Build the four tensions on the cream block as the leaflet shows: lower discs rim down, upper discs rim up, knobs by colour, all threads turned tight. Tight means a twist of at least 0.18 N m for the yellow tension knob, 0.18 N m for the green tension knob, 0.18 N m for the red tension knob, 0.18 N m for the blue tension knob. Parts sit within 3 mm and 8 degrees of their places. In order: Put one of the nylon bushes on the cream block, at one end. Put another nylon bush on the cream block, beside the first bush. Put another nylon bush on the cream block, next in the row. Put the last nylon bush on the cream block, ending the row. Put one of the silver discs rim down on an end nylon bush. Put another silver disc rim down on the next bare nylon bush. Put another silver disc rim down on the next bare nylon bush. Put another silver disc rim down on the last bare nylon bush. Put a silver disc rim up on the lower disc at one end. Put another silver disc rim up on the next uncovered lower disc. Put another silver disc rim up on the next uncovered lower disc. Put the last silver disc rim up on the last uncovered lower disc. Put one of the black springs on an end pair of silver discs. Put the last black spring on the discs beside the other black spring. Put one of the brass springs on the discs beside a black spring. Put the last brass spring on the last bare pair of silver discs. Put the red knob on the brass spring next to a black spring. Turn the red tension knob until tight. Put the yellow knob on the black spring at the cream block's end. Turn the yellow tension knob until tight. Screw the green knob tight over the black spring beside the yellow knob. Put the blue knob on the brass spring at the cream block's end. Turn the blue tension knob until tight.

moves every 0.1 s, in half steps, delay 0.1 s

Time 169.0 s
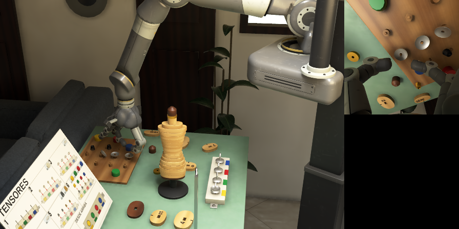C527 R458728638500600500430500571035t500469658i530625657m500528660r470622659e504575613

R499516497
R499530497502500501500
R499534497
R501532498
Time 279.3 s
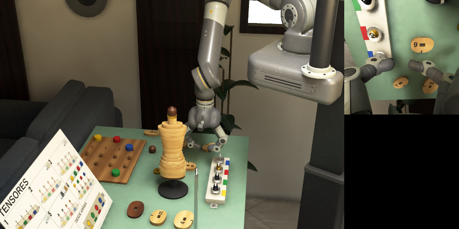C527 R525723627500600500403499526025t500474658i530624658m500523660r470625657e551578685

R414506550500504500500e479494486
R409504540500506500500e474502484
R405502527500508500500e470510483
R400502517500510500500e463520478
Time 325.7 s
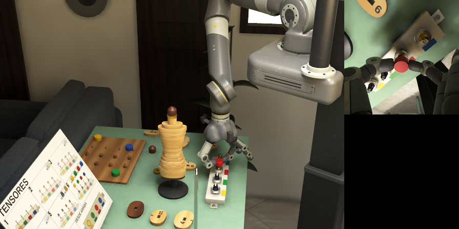C527 R539729611500600500591500542023t500475657i530611668m500522659r470613666e545592683

R500498500500608500500t500507497m500489495r500492505
R500498500500608500500t500506498i500499500m500490496r500492505e559548525
R500500500500606500500t500505498m500492496r500492505e558550521
R500500500500604500500t500503499i500497502m500494498r500492504
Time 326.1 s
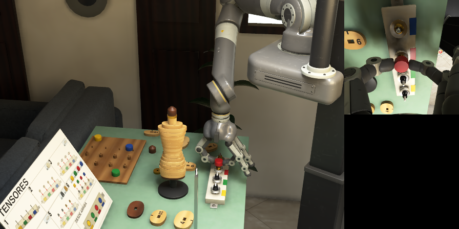C527 R539729611500600500592500461024t500475657i530608670m500522660r470605672e559603690

R500500500500602500500i500494503m500495498r500495503e554546511
R499500502500602500500t500502499r500496502
R499500502500574500500i500497502m500495498r500497501e538532505
R500500500500532500500i500496502r500499500
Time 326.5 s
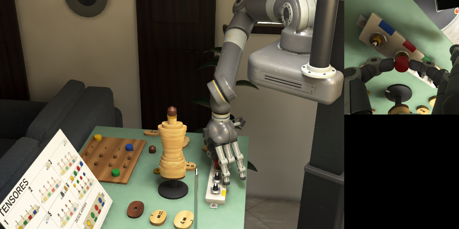C527 R540729611500600499539500408025t500475657i530602673m500523660r470598675e571613693

Rr500499500
Ri500498501m500493497r500499500
Ri500499500
R499500502500496500500t500501500m500497499
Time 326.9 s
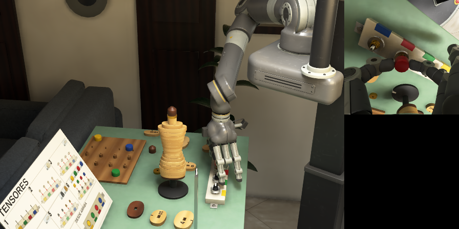C527 R540729611500600500532500405025t500475657i530600675m500523660r470596676e573615693

R499500502500490500500t500499500i500501500m500500501r500501500
R499500502500462500500t500498500i500501500m500502500e481486495
R500500500500426500500t500498500
R500500500500404500500e450458491
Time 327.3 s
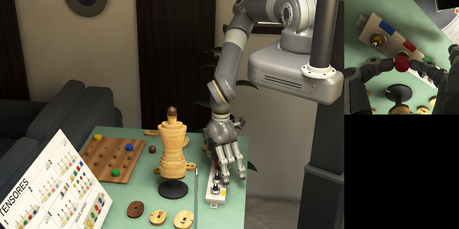C527 R539729611500600500552500415028t500474657i530601674m500525661r470596676e571614693

R500500500500398500500e449456488
R500498500500396500500e447456483
R500498500500394500500
R500500500500392500500e443452475
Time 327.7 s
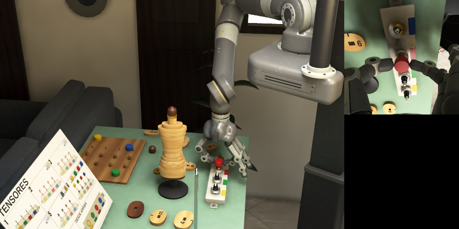C527 R539729611500600500597500477029t500473657i530600674m500525660r470596676e559604690

R500500500500392500500
R500500500498392499500e444452467
R500500500498394499500
R502498501500414500500
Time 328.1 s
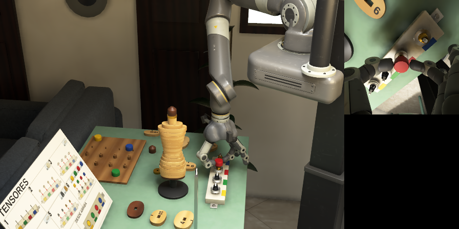C527 R539729611500600500582500557029t500473657i530600674m500525660r470596676e546593684

R501498498500456500500
Re497498497
hold
hold
